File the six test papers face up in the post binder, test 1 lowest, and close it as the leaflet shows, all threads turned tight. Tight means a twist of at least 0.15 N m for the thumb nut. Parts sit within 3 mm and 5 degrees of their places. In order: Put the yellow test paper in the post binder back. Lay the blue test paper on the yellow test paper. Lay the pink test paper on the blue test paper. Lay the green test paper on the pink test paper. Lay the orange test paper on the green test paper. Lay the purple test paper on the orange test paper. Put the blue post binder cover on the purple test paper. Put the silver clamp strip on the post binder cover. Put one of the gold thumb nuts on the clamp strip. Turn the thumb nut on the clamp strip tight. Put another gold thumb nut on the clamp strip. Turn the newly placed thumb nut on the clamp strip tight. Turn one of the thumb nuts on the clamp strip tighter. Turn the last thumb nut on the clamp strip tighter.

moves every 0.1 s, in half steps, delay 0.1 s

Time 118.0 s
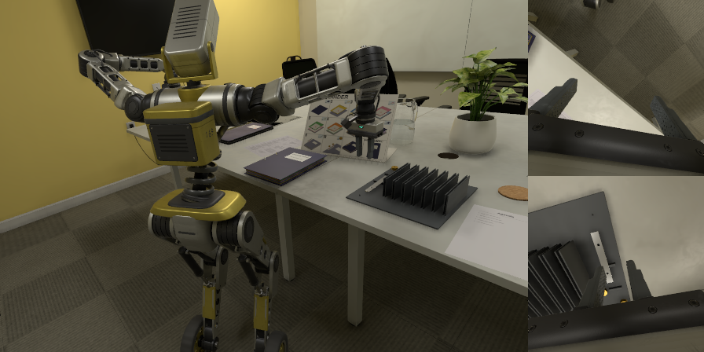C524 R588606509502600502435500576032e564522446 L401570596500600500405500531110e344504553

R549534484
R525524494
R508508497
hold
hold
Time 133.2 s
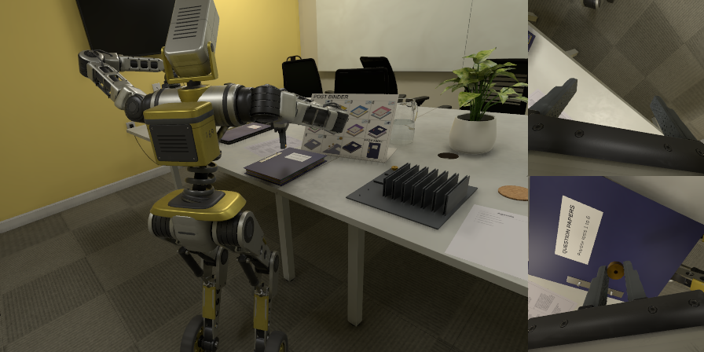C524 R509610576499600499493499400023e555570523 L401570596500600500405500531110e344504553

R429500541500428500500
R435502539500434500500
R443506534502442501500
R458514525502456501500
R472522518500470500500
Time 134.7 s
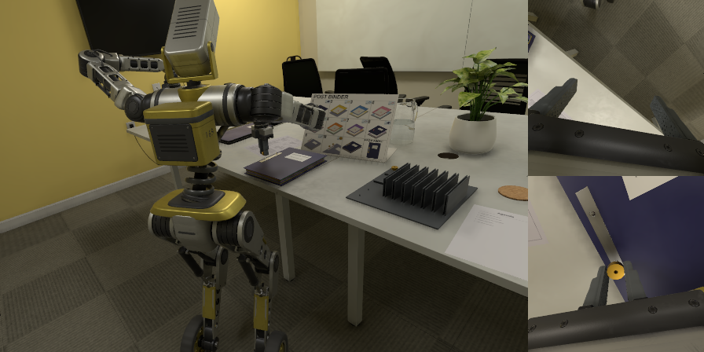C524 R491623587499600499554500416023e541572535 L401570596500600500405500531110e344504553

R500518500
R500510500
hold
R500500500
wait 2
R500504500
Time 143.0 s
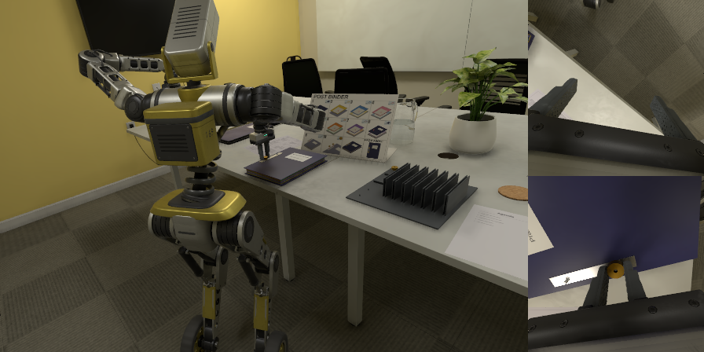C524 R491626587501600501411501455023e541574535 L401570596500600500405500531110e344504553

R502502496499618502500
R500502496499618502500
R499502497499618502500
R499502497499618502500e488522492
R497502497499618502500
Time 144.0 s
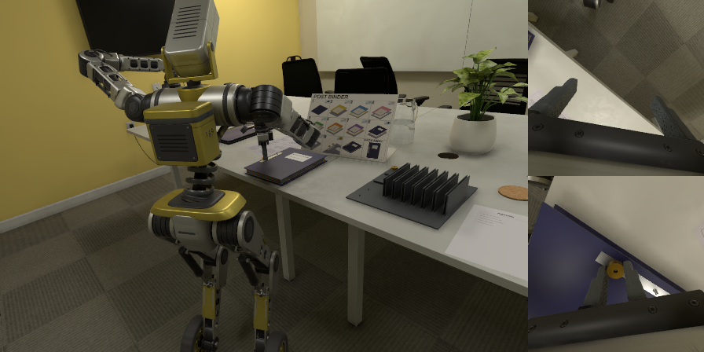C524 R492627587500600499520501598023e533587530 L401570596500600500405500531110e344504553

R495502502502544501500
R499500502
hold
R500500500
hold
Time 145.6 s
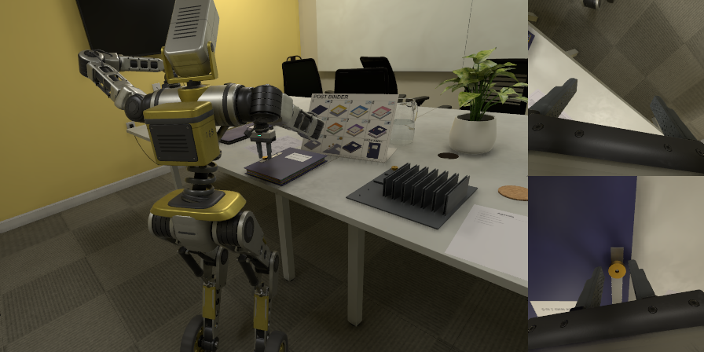C524 R492626586501600499406501535037e539578533 L401570596500600500405500531110e344504553

R500500500500384500500
R500500500500382500500
R500500500500382500500
R502500501499382497500
R500500500499382497500
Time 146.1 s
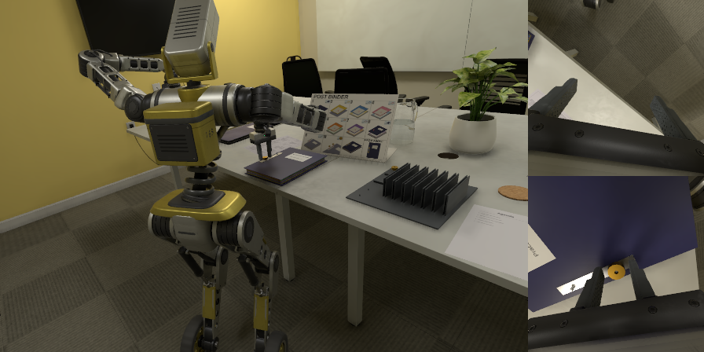C524 R492626587501600500428501431037e542572535 L401570596500600500405500531110e344504553

R500500500500384500500
R500498500500384500500e509476504
R500500500498382499500
R500500500498382499500
R500500500500382500500
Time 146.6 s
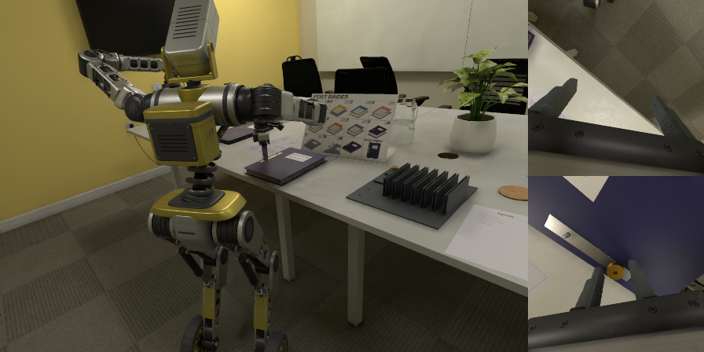C524 R492626586500600500530500405037e543566536 L401570596500600500405500531110e344504553

R500500500500382500500
R500500500500382500500
R500500500500382500500
R501502498501382498500e502480505
R500502500500382500500
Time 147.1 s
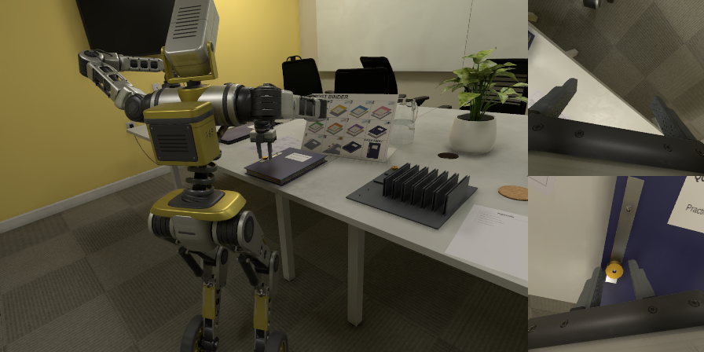C524 R492626586499600500599501487037e544562537 L401570596500600500405500531110e344504553

R502502501498384499500
R500502500498392499463
R499500502500432500500
R500500500500476500500
hold
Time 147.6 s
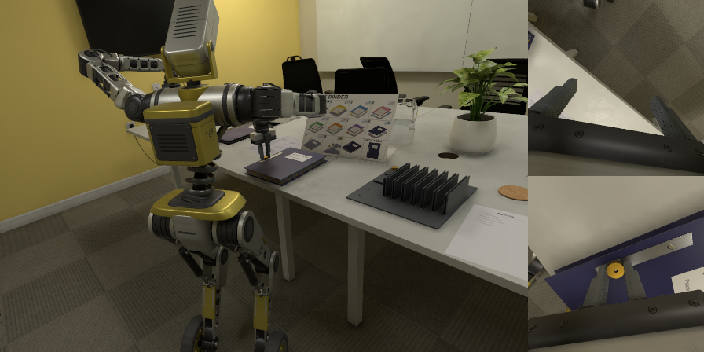C524 R492626586499600499582501558023e544560538 L401570596500600500405500531110e344504553

R502500501500508500500
R500502500502550501500
R500502500502596501500
R502502501500614500500e502508496
R502502501500618500500
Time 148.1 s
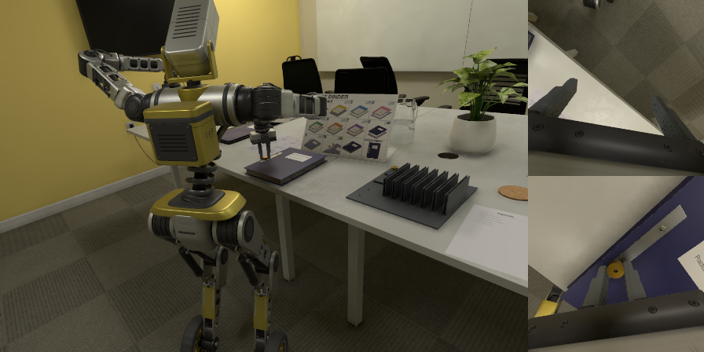C524 R491626586499600500600501502023e544562537 L401570596500600500405500531110e344504553

R502502501500618500500
R504502502500618500500
R504502502502618501500
R504502500502618501500e500512496
R504502500500620500500
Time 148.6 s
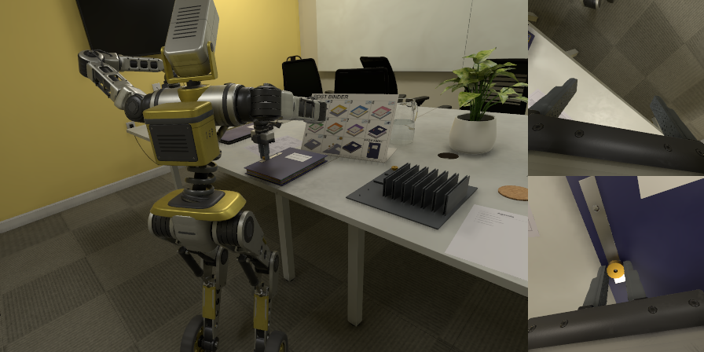C524 R491626587499600501546501411023e543566536 L401570596500600500405500531110e344504553

R504502500500620500500
R503502499500618500500
R503502497500618500500
R503502497500618500500
R503502497500618500500e495516496
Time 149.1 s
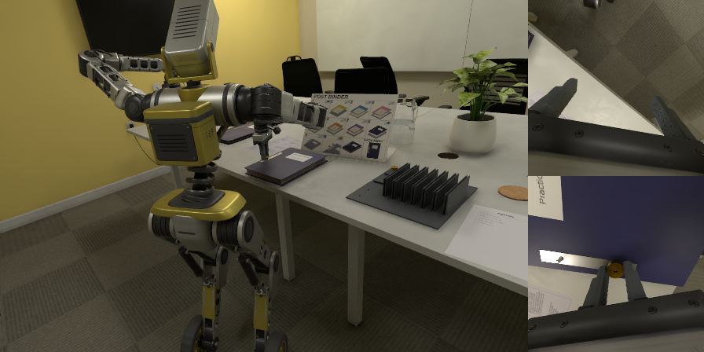C524 R491626587500600501439501420023e542572535 L401570596500600500405500531110e344504553

R502502496500618500500
R502502496500618500500
R500502496499618502500
R499502497499618502500
R499502497499618502500e489520495
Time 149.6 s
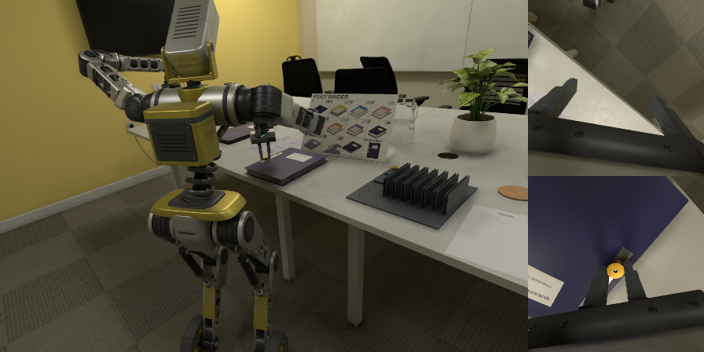C524 R492626587501600500402501520023e539577533 L401570596500600500405500531110e344504553

R497502497499618502500
R497502497501616503500
R496502498501616503500
R496502498501618503500
R496502498501618503500e484524491
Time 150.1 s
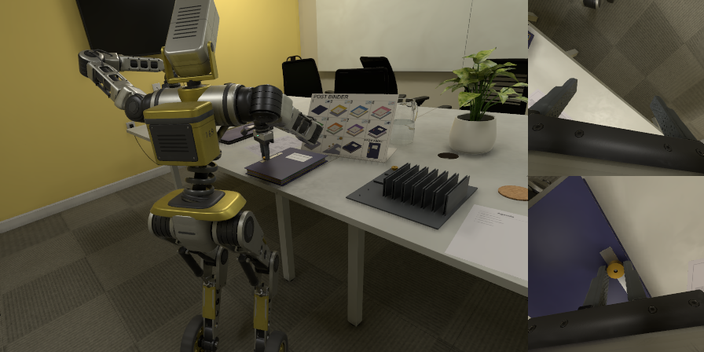C524 R492627587501600499476501597023e535584531 L401570596500600500405500531110e344504553

R496502500501618503500
R496502500501608503514
R495502502501568503500
R495502502502524501500
hold
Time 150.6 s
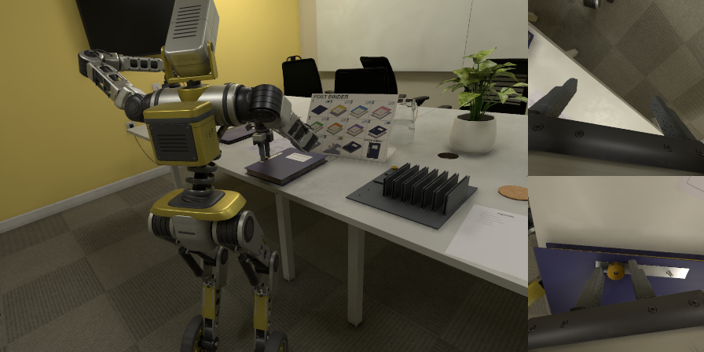C524 R492627587500600499549501587037e532589530 L401570596500600500405500531110e344504553

hold
hold
R503496499500450500500
R505492498500400500500
R505494498498384499500e528466510
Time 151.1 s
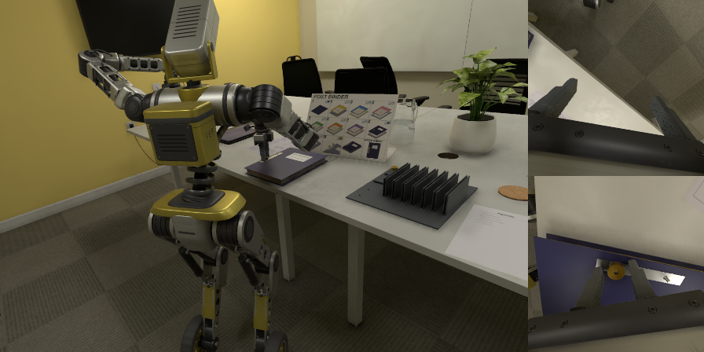C524 R492626586500600500514500599037e534587530 L401570596500600500405500531110e344504553

R501498498498382499500
R500500500500382500500
R500500500500382500500
R500500500498382499500
R500500500498382499500
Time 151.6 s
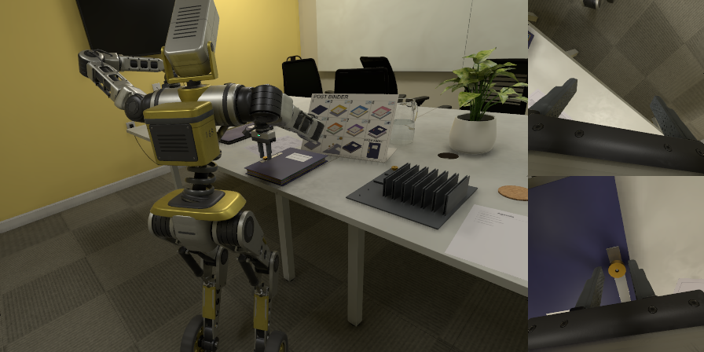C524 R492626586501600499416501555037e539579532 L401570596500600500405500531110e344504553

R500500500500384500500e514472508
R500498500500384500500
R500498500500382500500
R500500500500382500500
R502500501499382497500
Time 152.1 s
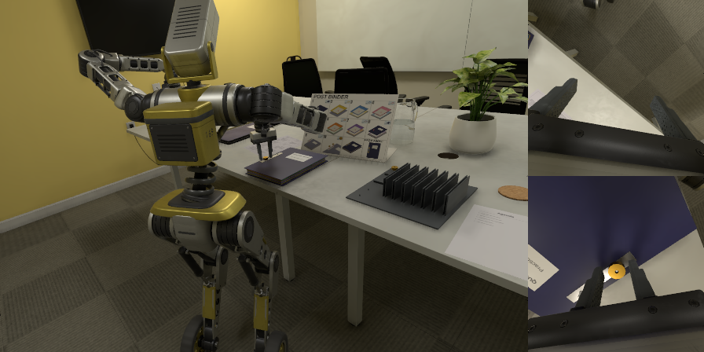C524 R492626586500600500414500449037e542573534 L401570596500600500405500531110e344504553

R500500500499382497500
R500500500500384500500
R500500500500384500500e509476504
R500500500498382499500
R500500500498382499500
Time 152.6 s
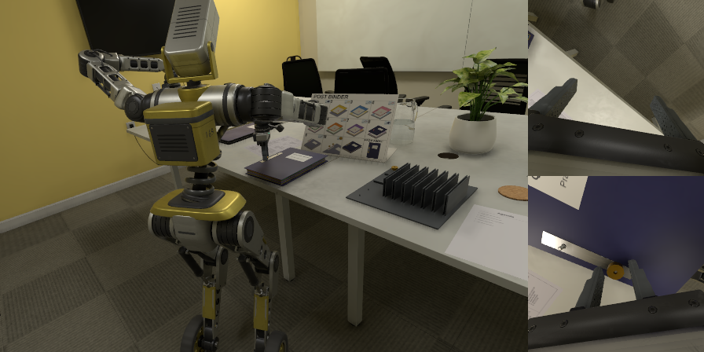C524 R492626586500600500509500400037e544567536 L401570596500600500405500531110e344504553

R500500500500382500500
R503500499500382500500
R500502500500382500500
R500502500500382500500
R500502500501382498500e502482505
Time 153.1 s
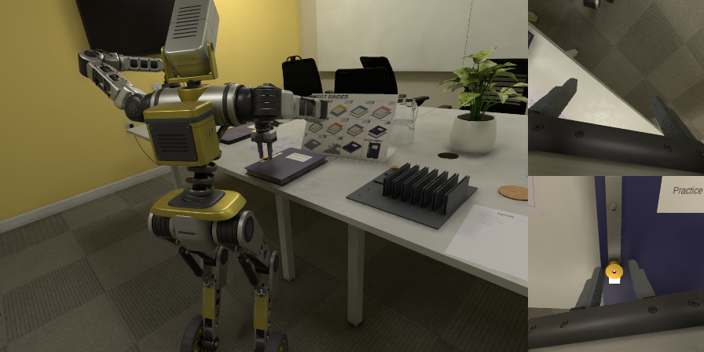C524 R492626586499600500594501465037e544564536 L401570596500600500405500531110e344504553

R500502500500384500500
R500500500498384499500
R500500500500390500463
R500500500500432500500
R500502500500476500500
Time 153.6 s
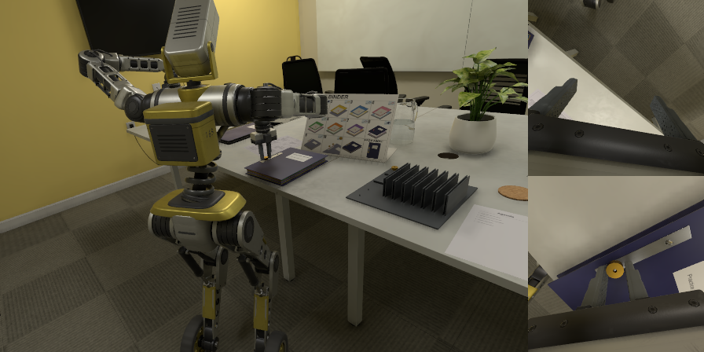C524 R492626586499600500583501556024e544560537 L401570596500600500405500531110e344504553

hold
R502502501500508500500
R503502499500550500500
R503502499500596500500e501506498
R502502501500616500500
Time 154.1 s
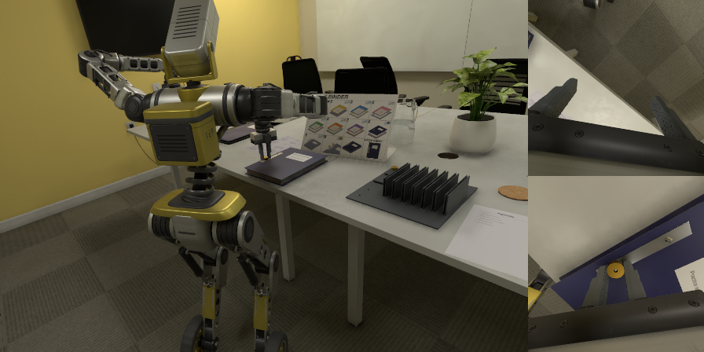C524 R492626586499600500597501525024e545561537 L401570596500600500405500531110e344504553

R502502501500618500500
R504502502500618500500
R504502500500620500500
R504504500500620500500
R504504500500620500500e501512494
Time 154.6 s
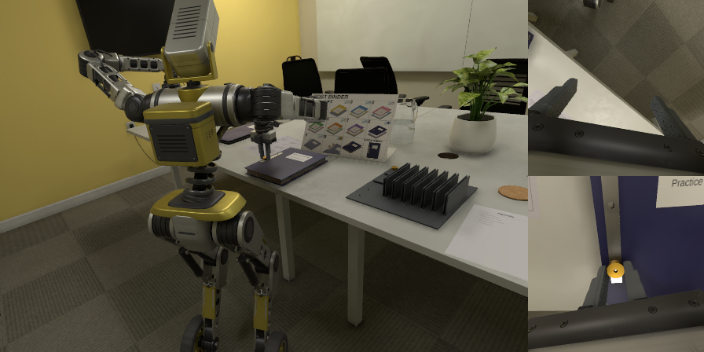C524 R492626586499600501565501424024e544566536 L401570596500600500405500531110e344504553

R504504500500620500500
R505504498500620500500
R505504498500620500500
R505504498500620500500
R503504497498620499500e495516496
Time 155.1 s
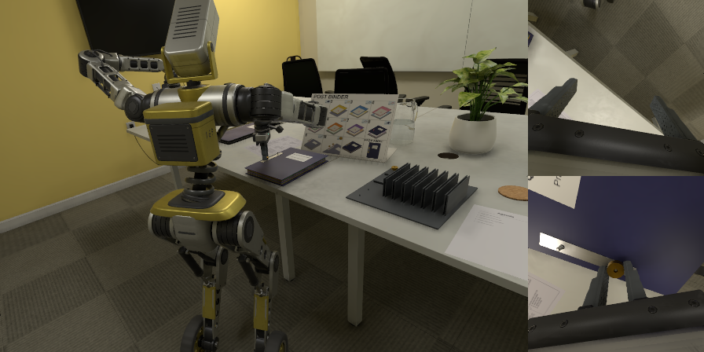C524 R492626587500600501459501409024e543570535 L401570596500600500405500531110e344504553

R503504497498620499500
R503504497498618499500
R503504497499618502500
R502504496499620502500
R502502496500620500500
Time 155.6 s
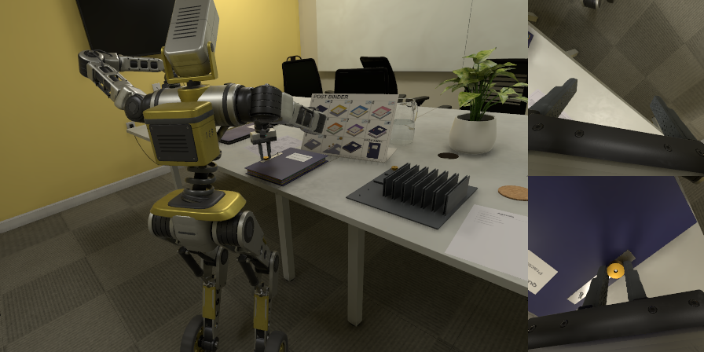C524 R492626587500600500400500497024e541576533 L401570596500600500405500531110e344504553

R502502496500620500500e490520493
R500502500500620500500
R502502501500620500500
R502502501500620500500
R502502501500618500500e486524492
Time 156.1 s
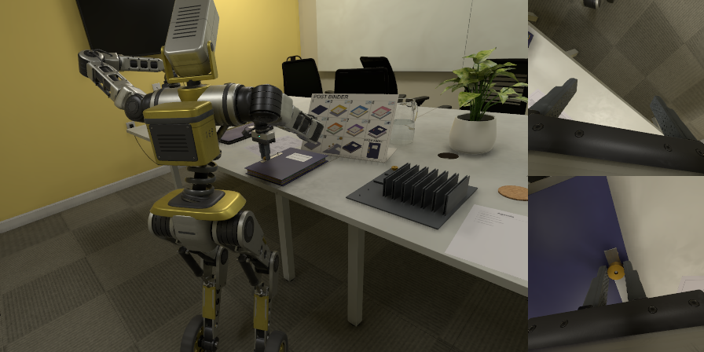C524 R492627586500600499454501589023e537583531 L401570596500600500405500531110e344504553

R503502499502618501500
R503502499502620501500
R501502498500612500500e483524490
R501502498500570500500
hold
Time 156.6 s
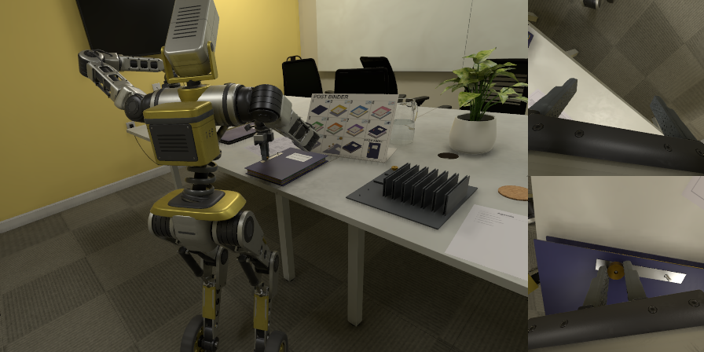C524 R492627586500600500547500589024e533588529 L401570596500600500405500531110e344504553

hold
R501502498500502500500
hold
hold
R501502498498500499514
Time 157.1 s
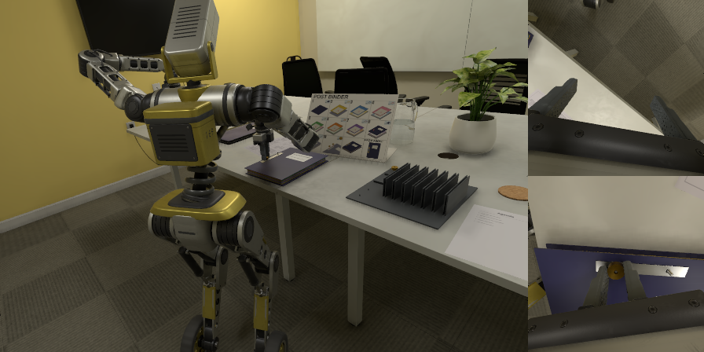C524 R492627586499600500548500587023e533589529 L401570596500600500405500531110e344504553

hold
hold
hold
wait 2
R503466499
R509434495500496500503
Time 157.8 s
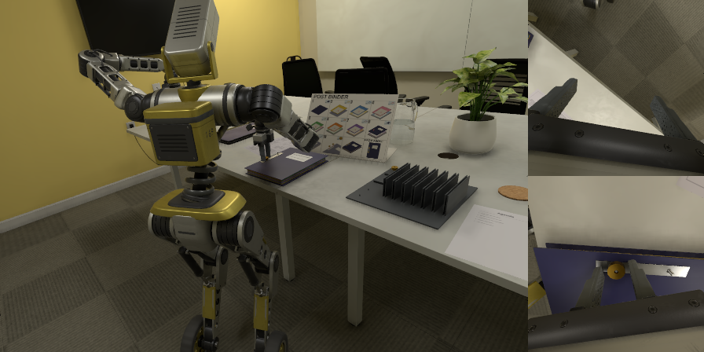C524 R493624586500600499548501587037e533588530 L401570596500600500405500531110e344504553

R538436480500484500500e545468496
R567458462500472500500e585454472
R587478451500466500500e603442452
R594490448500462500500e597448436
R594496446497462501500e579464426
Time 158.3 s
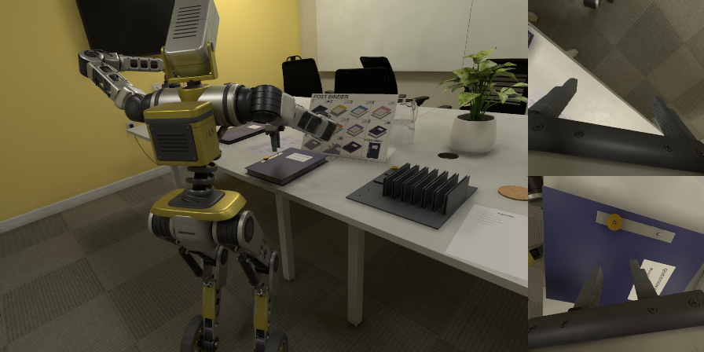C524 R511613576500600500524500597040e553576521 L401570596500600500405500531110e344504553

R592496447497462501500e564474421
R591496449500462500500e556472420
R594496448500462500500
R594496448498462499500
R594496448498462499500
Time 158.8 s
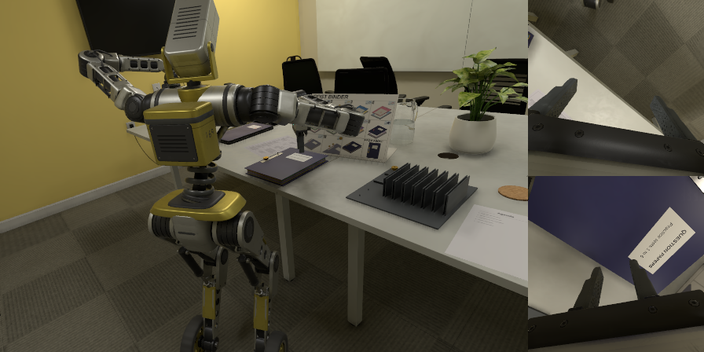C524 R536612562500600500488500599040e568567498 L401570596500600500405500531110e344505553

R594496448500460500500
R594496448500460500500
R591496449498462499500
R591496449498462499500
R594496448500462500500
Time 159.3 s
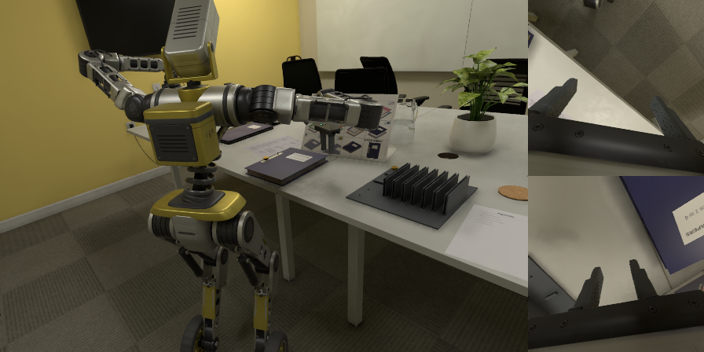C524 R562611547500600500453500588040e574556476 L401570596500600500405500531110e344505553

R594496448500462500500
R594496448501462498500
R594494448501460498500
R593494449498460499500
R595496455498460499500
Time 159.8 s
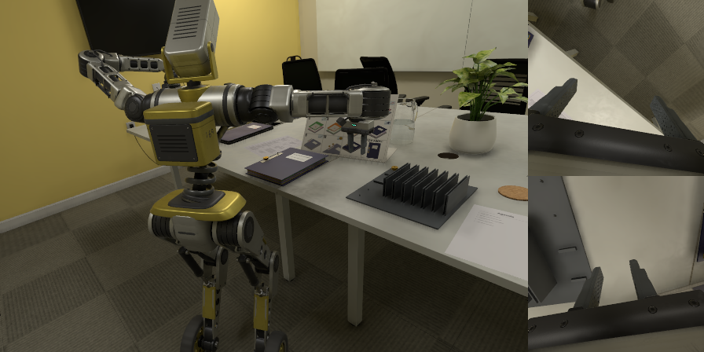C524 R588610533500600500424500565040e573545463 L401570596500600500405500531110e344505553

R599496470500458500500
R602496488500454500500
R601498519499454497500
R593502542499458497500
R570518549500464500500
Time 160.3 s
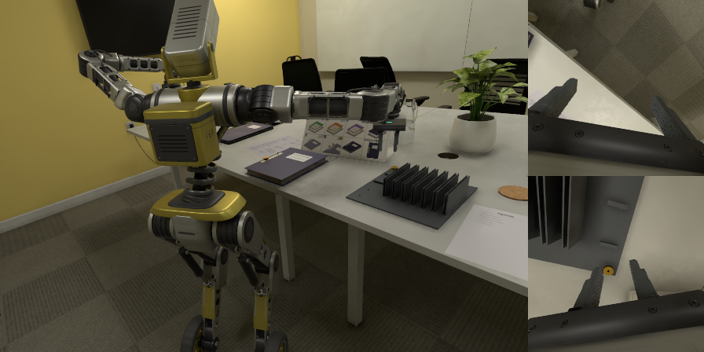C524 R615609533499600501405499530040e574553474 L401570596500600500405500531110e344504553

R548536544499474497500
R527550527499486497500
R510552513
R500534504
R499512502
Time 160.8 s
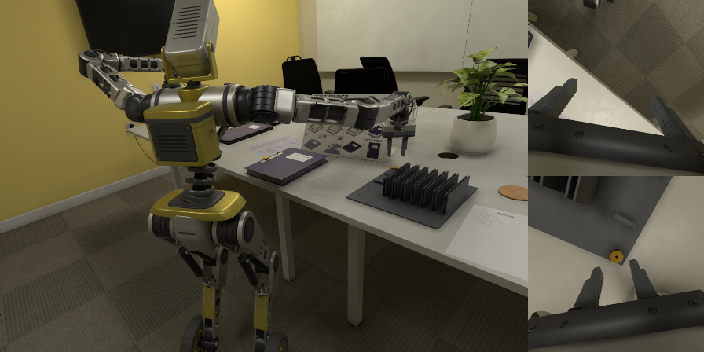C524 R622620539499600500402499518040e573560487 L401570596500600500405500531110e344504553

hold
hold
R499516502
R498534504
R498544504
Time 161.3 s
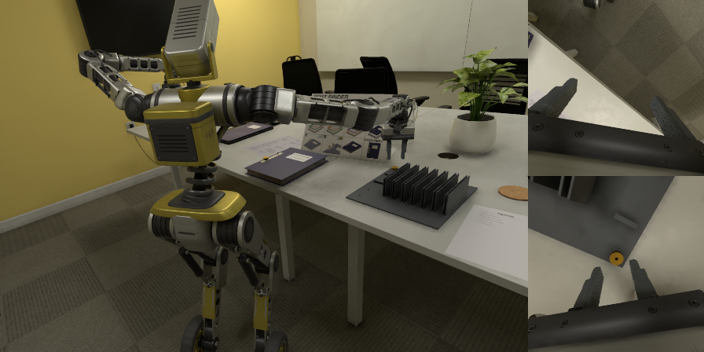C524 R622624539500600500402500518040e572562487 L401570596500600500405500531110e344504553

R499544502
R500538500
R500528500
R500516500
hold
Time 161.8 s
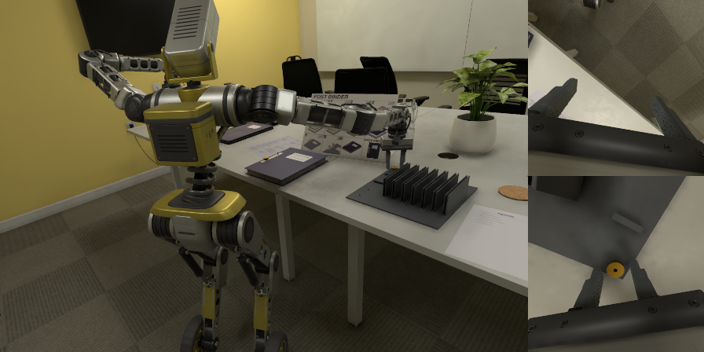C524 R622633539500600500402500518040e571565490 L401570596500600500405500531110e344504553

R500500500
hold
R500500500500500500460
hold
hold
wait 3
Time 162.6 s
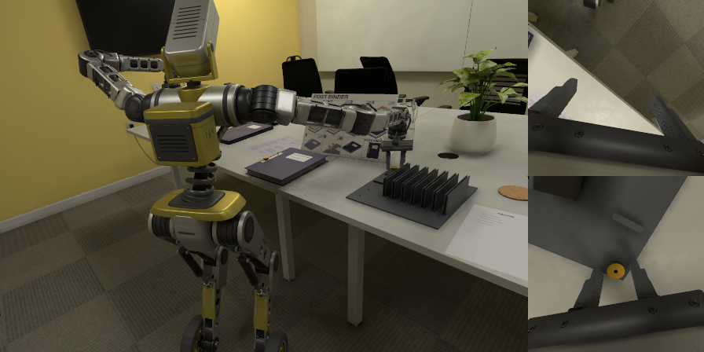C524 R622633539500600500402500518025e571565490 L401570596500600500405500531110e344504553

hold
hold
R500494500
R500466500
R500434500
R499410497500498500500e512460479
